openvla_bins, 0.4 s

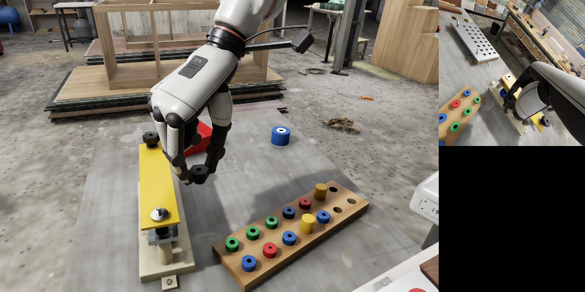R -38 39 486, 0 86 51, -77 33 -55, 13, tips 23 40 176, 23 85 178, 9 64 89, -14 60 80, -31 59 73. Base. Camera 1284, -1 -86 -52

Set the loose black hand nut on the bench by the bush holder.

142 143 160 129 151 142 0 128 128 128 128 128 128 128 128 128 128 128 128 128 128 128 128 128 128
